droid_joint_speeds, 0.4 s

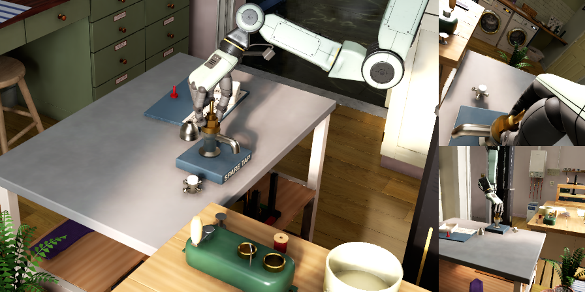R joints -26 2 106 28 -84 -44, 429 297 130, -6 1 -100, 27 96 0, 12, tips 19 36 147, 20 81 149, 8 54 75, -13 51 67. Torso joints 830. Base. Camera -598 1517 1029, 54 -66 -52, -76 -65 5

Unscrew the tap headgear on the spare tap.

[0.03, 0.49, -0.63, 0.38, -0.80, -1.42, 1.00, 0.000, 0.000, 0.000, 0.000, 0.000, 0.000, 0.000, 0.000, 0.000, 0.000, 0.000, 0.000, 0.000, 0.000, 0.000, 0.000]
